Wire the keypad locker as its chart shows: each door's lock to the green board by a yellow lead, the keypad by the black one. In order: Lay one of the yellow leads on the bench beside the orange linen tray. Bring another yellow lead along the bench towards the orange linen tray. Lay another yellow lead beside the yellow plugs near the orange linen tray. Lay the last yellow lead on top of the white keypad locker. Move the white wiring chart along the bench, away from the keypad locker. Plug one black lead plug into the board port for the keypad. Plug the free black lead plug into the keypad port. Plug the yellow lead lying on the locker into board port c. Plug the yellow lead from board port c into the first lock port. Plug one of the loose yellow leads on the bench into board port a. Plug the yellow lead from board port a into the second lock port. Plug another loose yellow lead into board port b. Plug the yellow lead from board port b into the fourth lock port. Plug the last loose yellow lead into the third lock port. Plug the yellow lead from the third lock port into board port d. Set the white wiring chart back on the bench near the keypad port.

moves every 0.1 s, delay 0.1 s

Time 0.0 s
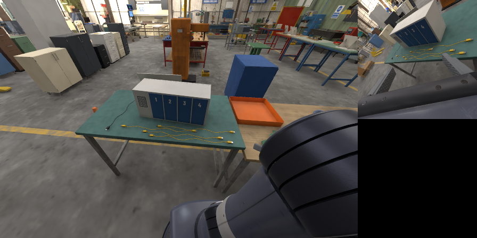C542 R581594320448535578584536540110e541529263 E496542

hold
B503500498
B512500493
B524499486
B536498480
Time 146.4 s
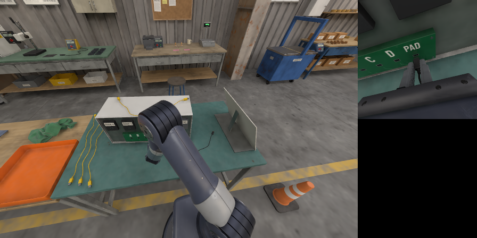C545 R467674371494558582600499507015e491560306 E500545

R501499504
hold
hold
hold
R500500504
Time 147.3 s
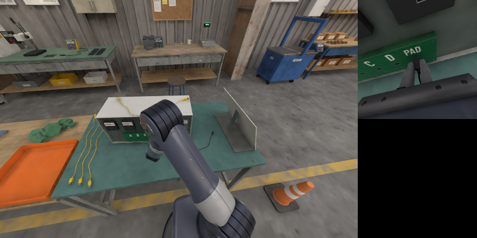C545 R467673373495558581600500507015e491560308 E500545

R500500511
hold
hold
R501500506
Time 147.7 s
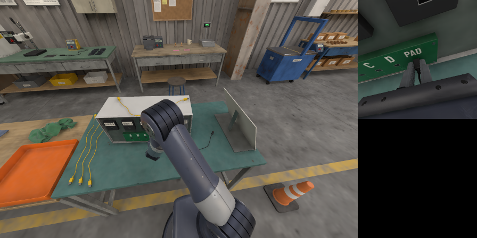C545 R467673375495559581600499507015e492560309 E500545

R501500503
R501500501
R501499499
R501499499
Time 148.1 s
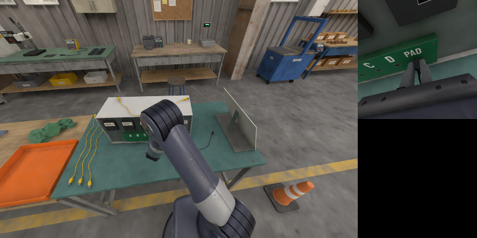C545 R467673374495558581600500507015e492560308 E500545

hold
hold
R501499499500500500512
hold
hold
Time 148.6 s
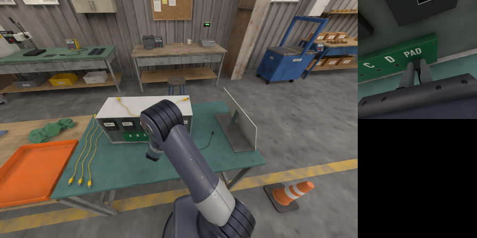C545 R467673374495558581600500507021e492560307 E500545

hold
R501499498
R501498497
R501496494
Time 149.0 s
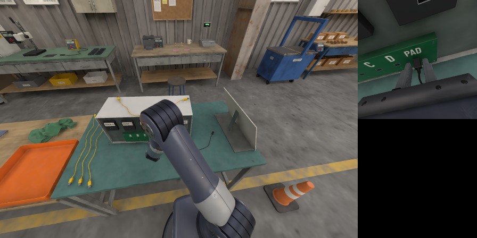C545 R467673373495558581600500507027e492560307 E500545

R501494491
R501491488
R501490486
R501489485
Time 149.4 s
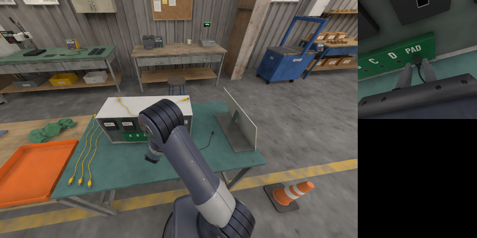C545 R467670369495558581600500507027e492557304 E500545

R502491487
R501492490
R502495493
R501497495
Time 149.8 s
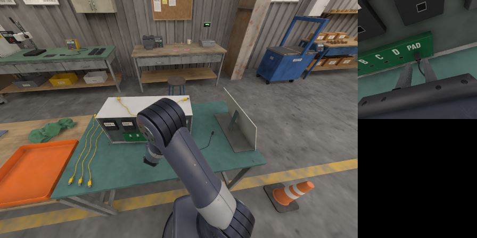C545 R467667364495558581600500507027e493554300 E500545

R501498498
hold
hold
hold
B499502500
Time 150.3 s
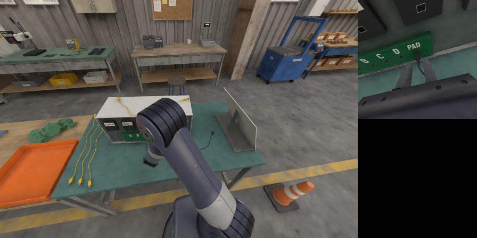C545 R468667364495558581600500507027e493553299 E500545

B494510500
B487522500
B481534500
B476543500
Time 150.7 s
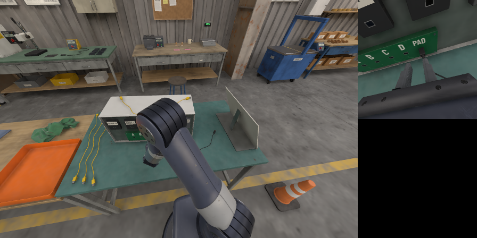C545 R467667363495558581600500507027e495553300 E500545

B472550499
B470553499
B471551500
B472549500
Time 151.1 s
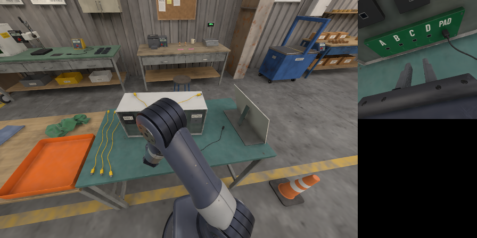C545 R468667364495558581600500507027e496553301 E500545

B476541500
B482532500
B488521500
B495509500
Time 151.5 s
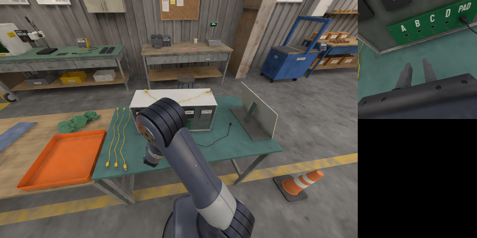C545 R468666364495558581600500507027e495553300 E500545

hold
hold
hold
hold
